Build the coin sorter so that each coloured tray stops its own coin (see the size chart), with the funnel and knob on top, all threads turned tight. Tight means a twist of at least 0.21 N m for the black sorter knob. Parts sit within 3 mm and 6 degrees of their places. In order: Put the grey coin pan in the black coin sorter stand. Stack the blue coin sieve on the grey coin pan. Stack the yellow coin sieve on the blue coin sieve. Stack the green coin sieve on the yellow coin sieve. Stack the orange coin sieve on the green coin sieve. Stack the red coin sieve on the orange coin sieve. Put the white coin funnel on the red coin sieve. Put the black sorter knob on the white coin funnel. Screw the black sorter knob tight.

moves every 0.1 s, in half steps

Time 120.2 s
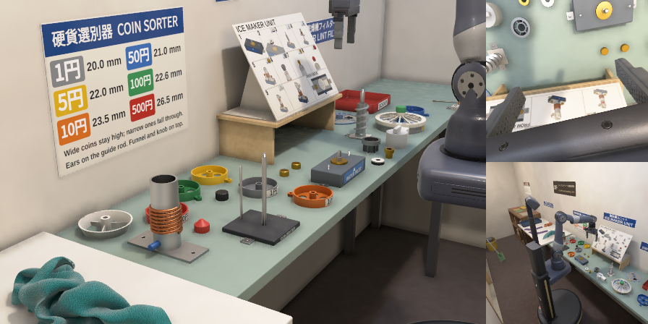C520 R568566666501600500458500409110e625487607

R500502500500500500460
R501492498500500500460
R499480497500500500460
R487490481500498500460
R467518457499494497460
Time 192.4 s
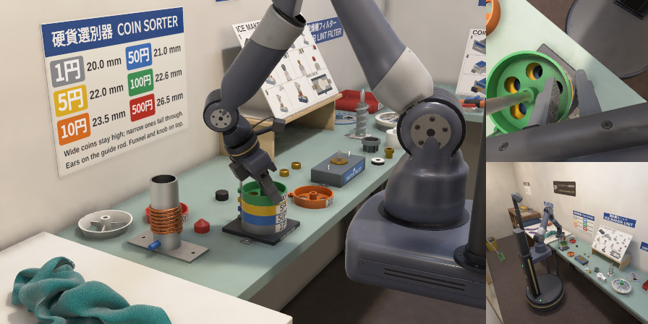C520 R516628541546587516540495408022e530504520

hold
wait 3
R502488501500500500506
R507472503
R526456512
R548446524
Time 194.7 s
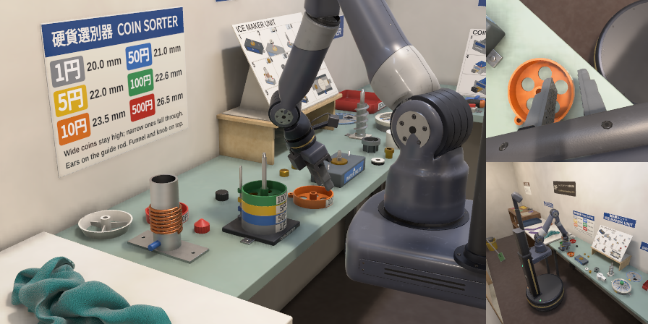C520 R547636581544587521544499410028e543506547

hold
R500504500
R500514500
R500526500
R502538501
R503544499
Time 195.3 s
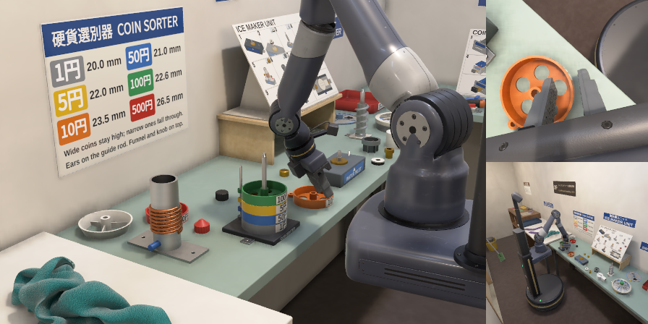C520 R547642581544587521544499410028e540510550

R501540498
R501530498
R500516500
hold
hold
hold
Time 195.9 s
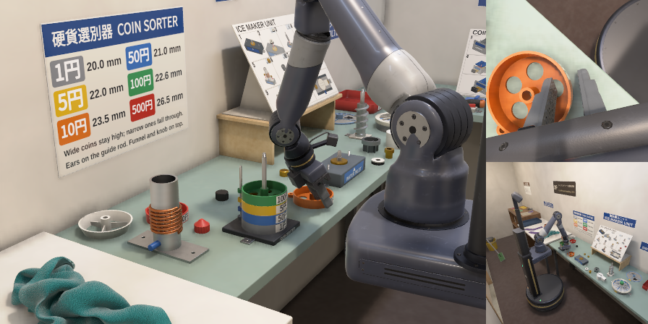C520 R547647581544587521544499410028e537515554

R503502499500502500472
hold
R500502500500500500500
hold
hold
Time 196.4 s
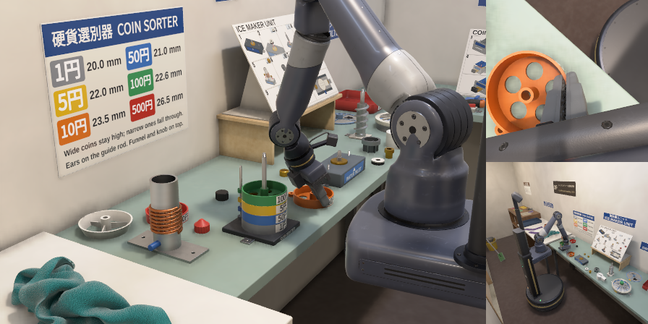C520 R547647581544587520543499410002e537515554

hold
hold
hold
R503488499
R501472498
R495448491
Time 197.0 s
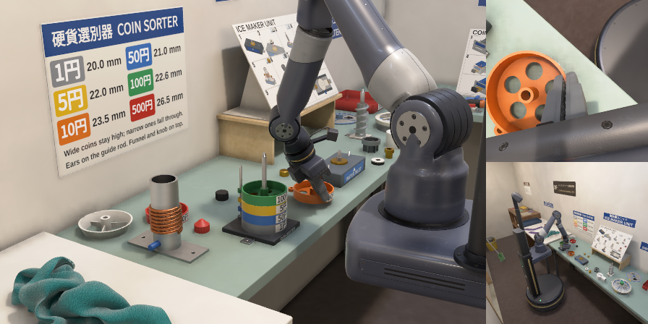C520 R547643581544587520543499410002e538512552

R489428482502500501500
R480416471
R474414464503502503500
R472414459505502504500
R471414458505502504500
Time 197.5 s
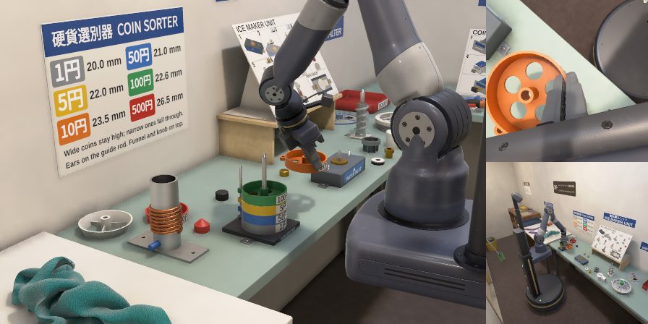C520 R540619572542588524543504410002e549497533

R467416457505502502500
R464420453504502502500
R460428447503502503500
R457438441505502504500
R450456431505502504500
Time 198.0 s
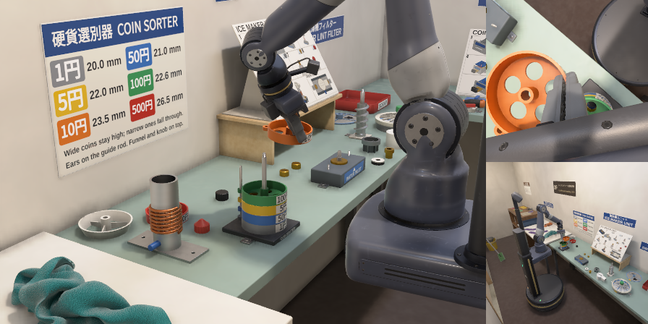C520 R529599557539588527541510409002e560489516

R445478427503504503500
R446500430504502502500
R450514436504502502500
R466520454
R481520474499500502500
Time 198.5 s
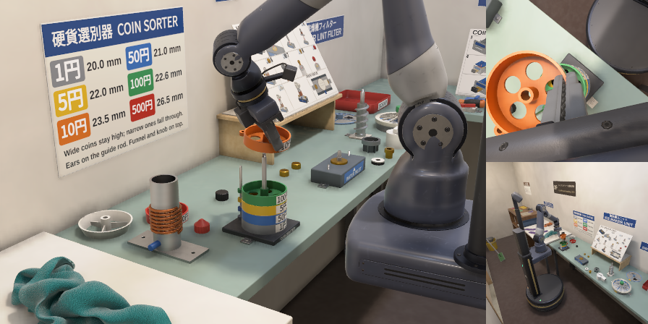C520 R517599541539587529539513409002e554490511

R492514490
hold
hold
hold
R502514501
R502524501
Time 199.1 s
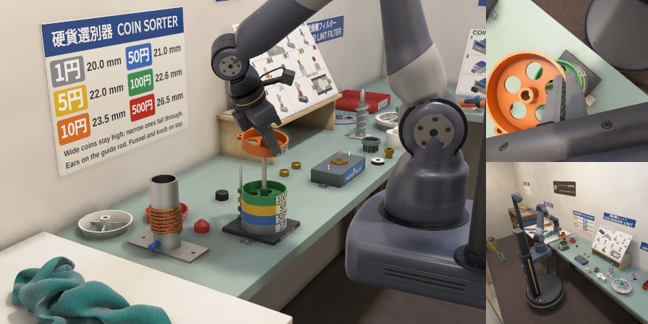C520 R516601540538588529540513409002e552491511

R503528499
R503528499
R502520501496500498500
R501510503493500497500
R501504503495500498500
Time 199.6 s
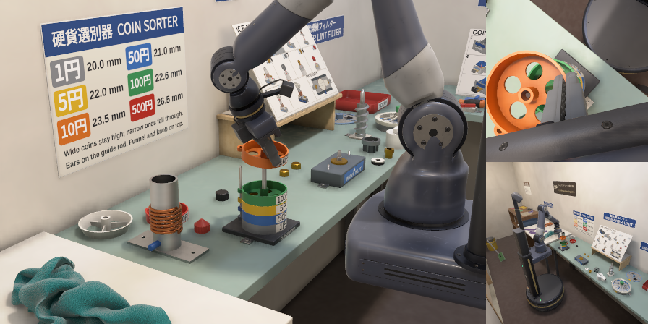C520 R516607540539588527540510409002e548492513

hold
hold
R500502500495500496500
R500506500490500493500
R501518503486500492500
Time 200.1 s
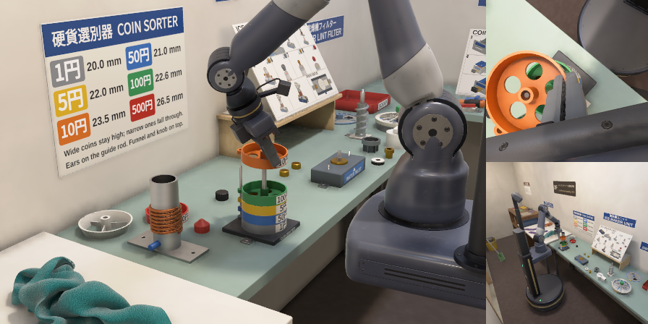C520 R516607540542588523540504409002e546493514

R501528503486500492500
R501536503492500494500
R502540501
R503542499
R500542500
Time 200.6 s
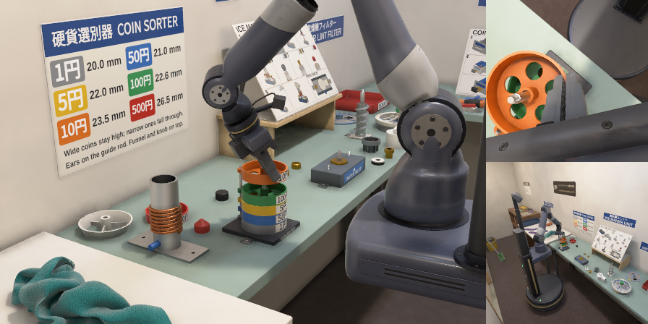C520 R516617540546587517540497408002e538498517

R500536500
R502526501
R502512501
hold
hold
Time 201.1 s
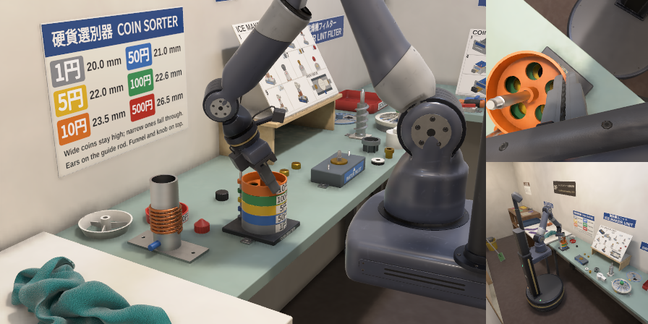C520 R516622540546587517540497408002e534501519

R502502501500500500520
hold
hold
hold
hold
hold
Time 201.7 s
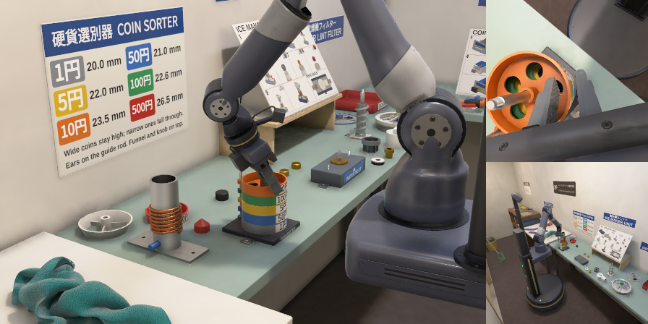C520 R516622540546587517540497408022e534501519

R500488500500500500506
R491474500500498500500
R462472502498490505500
R428478505496478509500
R413494509492460514500
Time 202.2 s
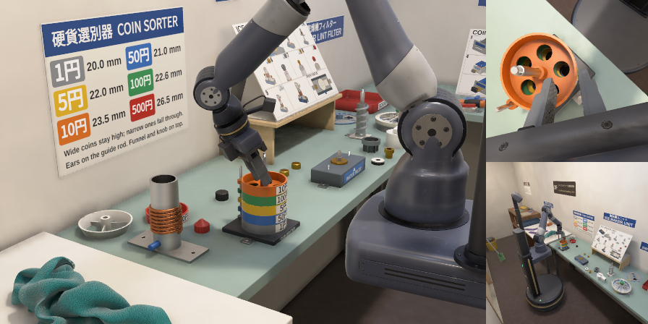C520 R507617541541589519548497412028e535500517

R409510512487448518500
R410520519484444521500
R414526529482442520500
R421532543479442517500
R429536551478442514500
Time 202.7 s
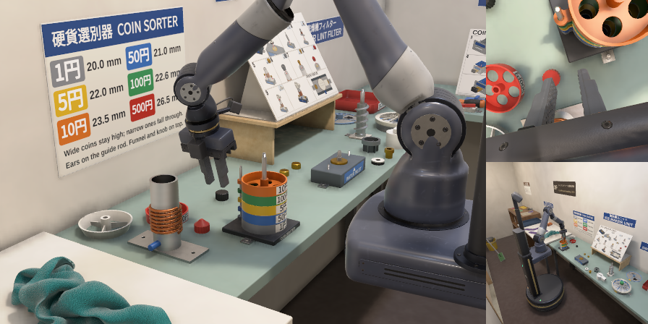C520 R485621546517596520583497444028e530504521

R436540559476442513500
R444542565476444509500
R451546565477448507500
R457548557482458505500
R472540538490476502500
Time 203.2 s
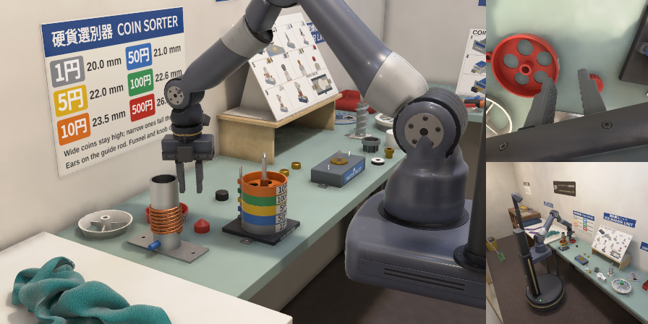C520 R467634565502600501600498496028e521517537

R486532520
R497518507499498502500
hold
hold
hold
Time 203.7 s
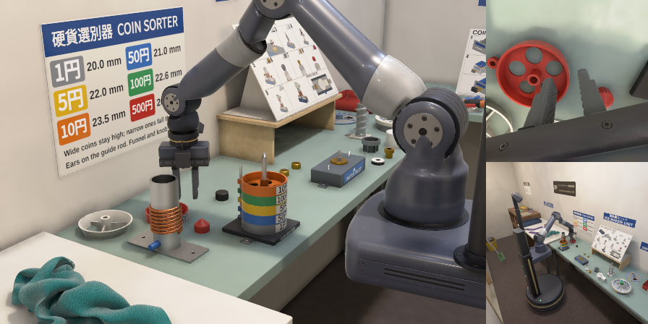C520 R465638567501600499600499500028e519521539

hold
hold
R501500498
hold
R503500499
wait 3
R500512500
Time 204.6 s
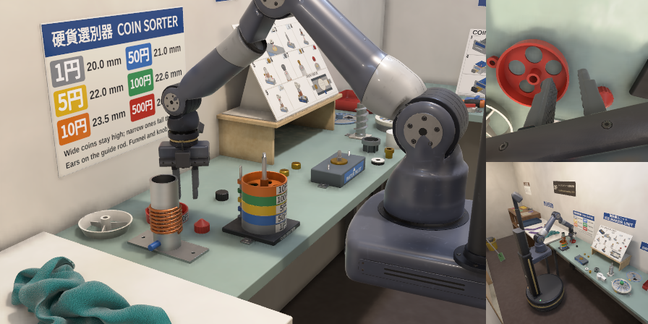C520 R465638567501600499600499500028e519521539

R500524500502500501500
R502538501
R503546499
R502540501
R502528501
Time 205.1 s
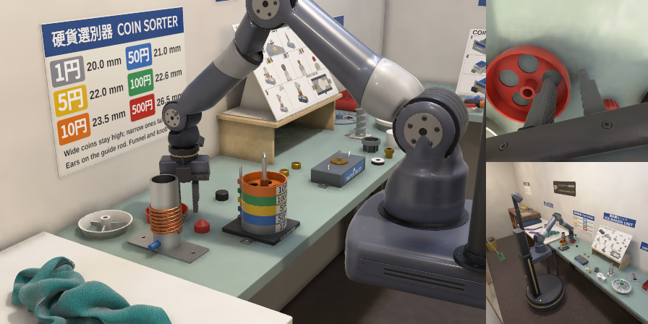C520 R465647567501600500600499500028e516526541

R502514501
hold
hold
R503502499500500500472
hold
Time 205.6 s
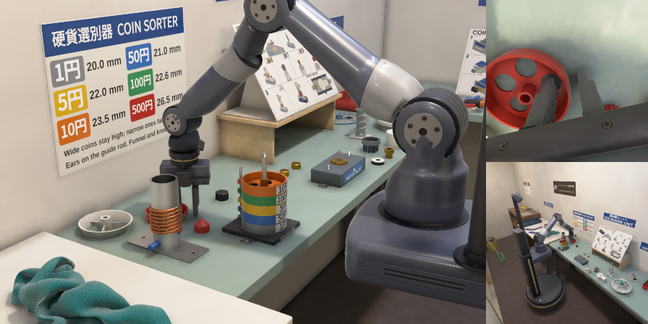C520 R465649567501600500600499500022e515527541

hold
hold
hold
hold
hold
hold
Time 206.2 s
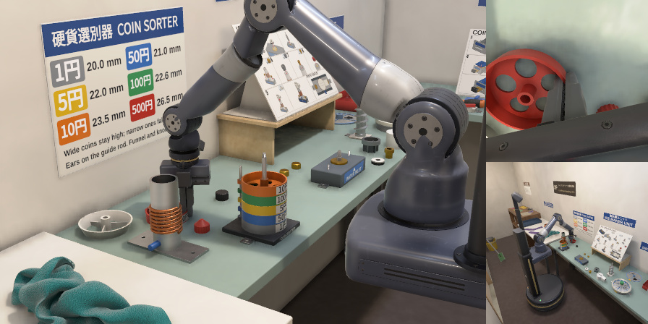C520 R465649567501600500600499500001e515527541

R502486501
R504468500
R515442496499500502500
R527420493
R543410488500498504500
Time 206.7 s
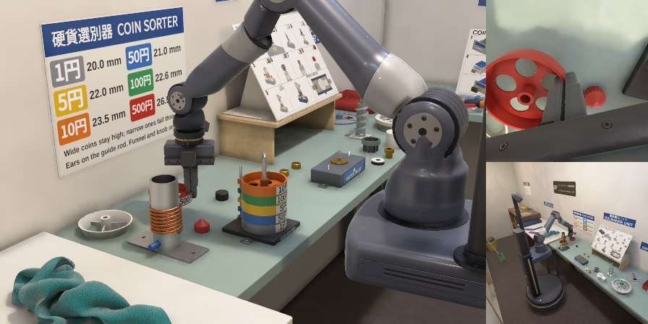C520 R469634566500600500600500500001e521518539

R553412484499498506500
R559412485499500506500
R561412486498498505500
R562416484498498505500
R567420482499498506500
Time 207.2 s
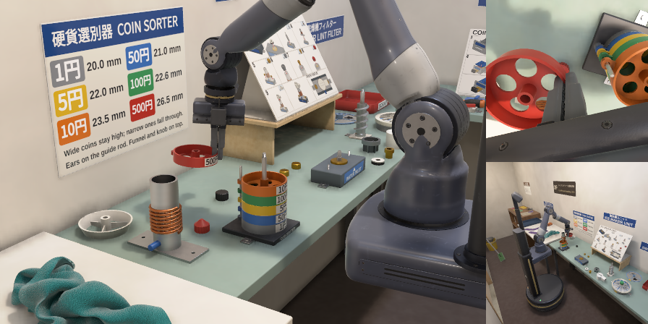C520 R485610561493600499600507502001e542498530

R575432479499500506500
R585440477498500505500
R593462474498498505500
R599482475499498506500
R597500476499500506500
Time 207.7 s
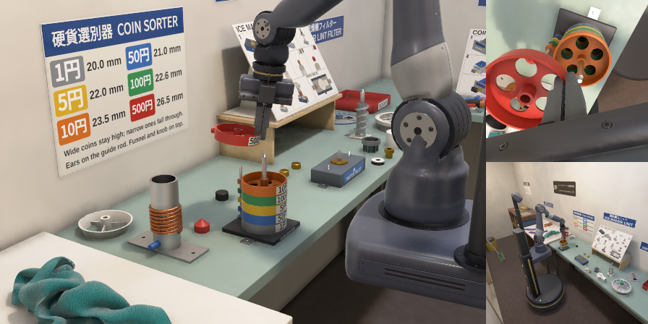C520 R510598555487599498599513503001e567487517

R588512476
R565518483
R537518490500498500500
R515512496
hold
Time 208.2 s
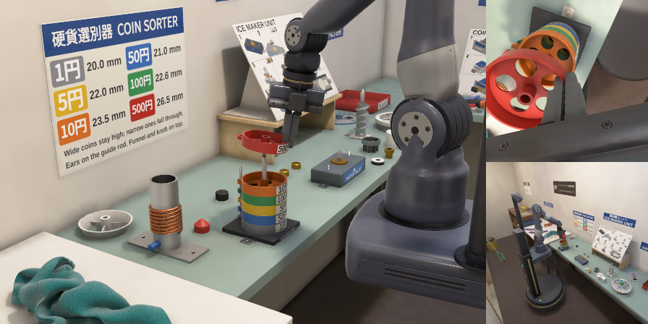C520 R522602551485599498599515503001e576486511

hold
hold
hold
R499502502
R499504502
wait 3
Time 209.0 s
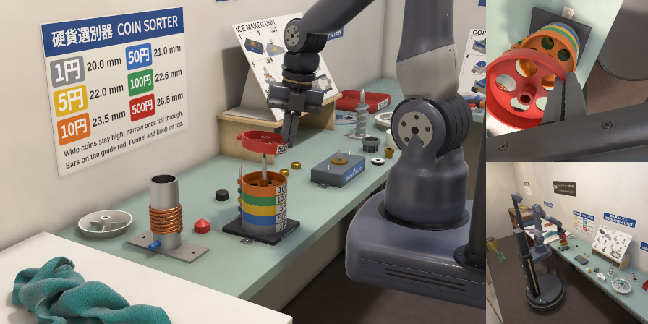C520 R522602551486599498599514503001e575486511

R502512501
R504524502
R504528502
R502528501
R500520500500500496500
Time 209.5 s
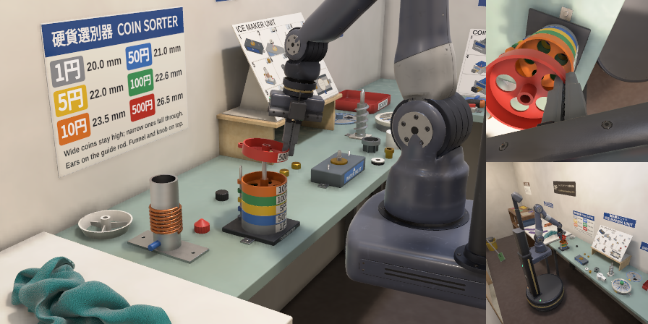C520 R522607551486599498599515503001e572486515

R500510500501500494500
hold
R500502500501500498500
hold
hold
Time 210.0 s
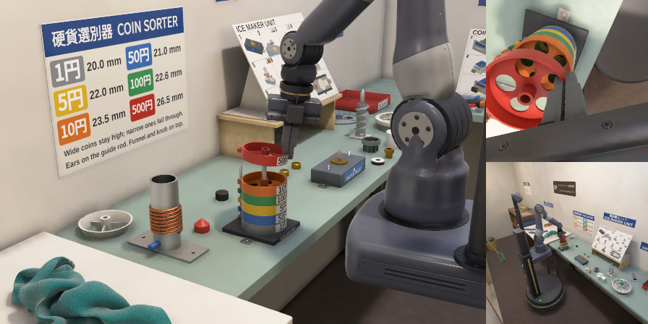C520 R522608551489599498599511503001e570487516

R500504500501500494500
R500508500501500487500
R500516500503500484500
R500526500503500484500
R500534500500500489500
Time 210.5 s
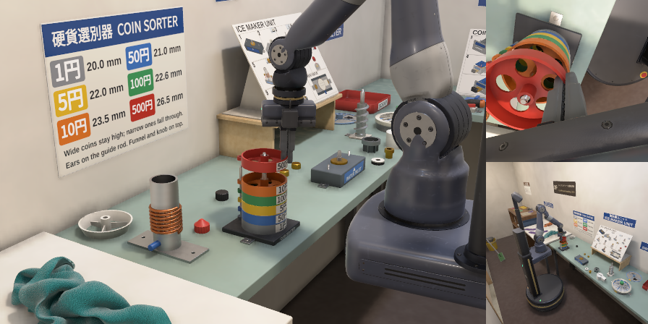C520 R522611551500600500600500503001e565488519

R500536500
R503532499
R503524499
R502512501
hold
